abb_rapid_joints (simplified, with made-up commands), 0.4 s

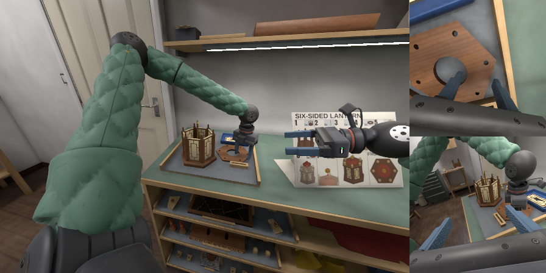R joints 85 34 -73 117 -45 39 -43, 583 148 216, -30 92 -26, 95 31 0, 110. L joints -35 134 26 116 117 -61 44, 679 347 38, 0 0 -100, 2 -100 0, 61. Torso joints 458. Base. Camera 127 67 420, 64 64 -43, 71 -71 -1
T_ROB_R: MoveAbsJ [85.4,34.4,-73.3,117.0,-44.8,38.7,-42.6], v10, fine, tool0;
T_ROB_R: g_MoveTo 109.6;
T_ROB_L: MoveAbsJ [-34.6,134.0,25.7,116.3,116.9,-61.1,43.7], v10, fine, tool0;
T_ROB_L: g_MoveTo 61.4;
Set_torso [458.4];
Set_base [0.0,0.0,0.0];

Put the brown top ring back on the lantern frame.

T_ROB_L: MoveAbsJ [-35.5,134.2,25.4,116.6,116.0,-59.8,44.3], v40, fine, tool0;
Set_base [0.0,-0.1,0.0];
